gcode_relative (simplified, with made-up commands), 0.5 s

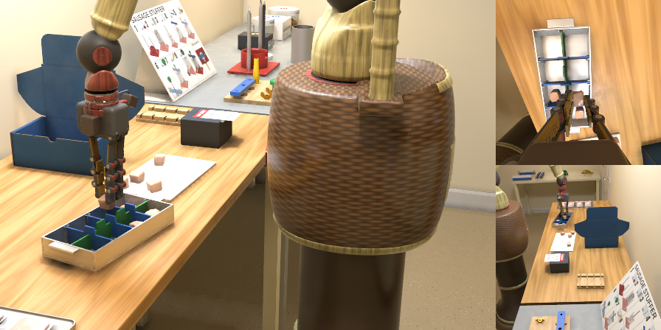R 499 227 90, 0 0 -100, 93 -38 0, 23. Camera 51 1584 673, 11 -93 -35, -99 -13 1

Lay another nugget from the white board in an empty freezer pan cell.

G91 G1 X0.0 Y-0.7 Z-33.6 A0.0 B0.0 C0.0 S22.6
